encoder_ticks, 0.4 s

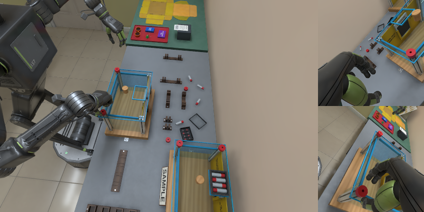R joints 68 58 -60 108 105 -74 -39, 423 -181 239, 0 0 -100, 9 100 0, 37, tips 15 21 125, 24 73 125, 6 73 126, -10 40 66, -21 39 60. L joints 108 75 -98 134 73 -63 46, 406 224 287, 3 -3 -100, -94 33 -4, 38, tips 15 -20 124, 24 -73 125, 6 -73 125, -10 -40 66, -21 -39 60. Torso joints 452. Base. Camera 701 -570 892, -3 55 -83, 100 9 3
2818,2704,1363,3275,3239,1202,1599,37,15,21,125,24,73,125,6,73,126,-10,40,66,-21,39,60,3275,2897,930,3575,2877,1328,2576,38,15,-20,124,24,-73,125,6,-73,125,-10,-40,66,-21,-39,60,452,0,0,2048

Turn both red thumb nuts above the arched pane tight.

2830,2644,1363,3188,3307,1086,1393,37,15,22,125,24,73,125,6,73,126,-10,40,66,-21,39,60,3265,2725,920,3599,2757,1165,2946,38,15,-20,124,24,-73,125,6,-73,125,-10,-40,66,-21,-39,60,453,0,0,2048
